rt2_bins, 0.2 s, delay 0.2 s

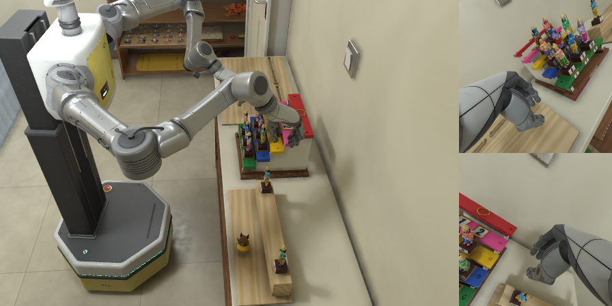R 744 -275 257, 0 4 -100, 100 4 0, 27, tips 15 29 134, 25 72 135, 6 72 135, -11 73 131. L 590 123 102, 20 -7 -98, -93 31 -21, 27, tips 15 -29 134, 25 -72 135, 6 -73 135, -11 -73 131. Base. Camera 605 -1190 1045, -2 73 -68, 100 4 1

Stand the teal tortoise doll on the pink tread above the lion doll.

0 126 90 125 125 128 130 188 128 128 128 128 128 128 128 128 128 128 128 128 128 128 128 128 128 128 188 128 128 128 128 128 128 128 128 128 128 128 128 128 128 128
